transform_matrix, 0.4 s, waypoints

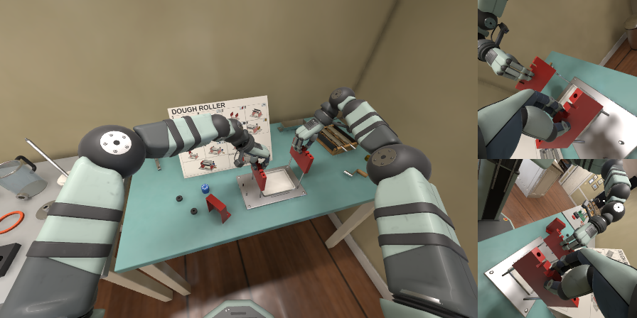R 609 -245 1043, 2 -2 -100, -27 96 -2, 8, tips 13 28 105, 20 49 105, 6 49 105, -8 36 47. L 565 -84 998, 2 1 -100, -23 97 0, 8, tips 13 -28 104, 20 -49 105, 4 -49 105, -8 -36 47. Base. Camera 139 -3 1480, 70 -1 -72, -2 -100 0
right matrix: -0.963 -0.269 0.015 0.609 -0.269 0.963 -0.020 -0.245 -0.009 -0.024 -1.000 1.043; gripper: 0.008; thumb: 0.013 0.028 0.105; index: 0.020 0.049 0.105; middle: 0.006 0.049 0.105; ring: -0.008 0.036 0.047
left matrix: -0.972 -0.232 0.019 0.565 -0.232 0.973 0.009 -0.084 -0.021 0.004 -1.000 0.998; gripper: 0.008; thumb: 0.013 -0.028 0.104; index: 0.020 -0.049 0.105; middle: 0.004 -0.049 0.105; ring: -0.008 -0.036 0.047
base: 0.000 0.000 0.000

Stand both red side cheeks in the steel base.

right matrix: -0.963 -0.269 0.016 0.608 -0.269 0.963 -0.021 -0.245 -0.010 -0.024 -1.000 1.044; gripper: 0.000; thumb: 0.016 0.051 0.095; index: 0.018 0.038 0.101; middle: 0.004 0.038 0.100; ring: -0.008 0.035 0.047
left matrix: -0.973 -0.232 0.020 0.565 -0.232 0.973 0.009 -0.084 -0.021 0.004 -1.000 0.953; gripper: 0.000; thumb: 0.014 -0.050 0.095; index: 0.018 -0.037 0.100; middle: 0.004 -0.037 0.098; ring: -0.008 -0.035 0.047
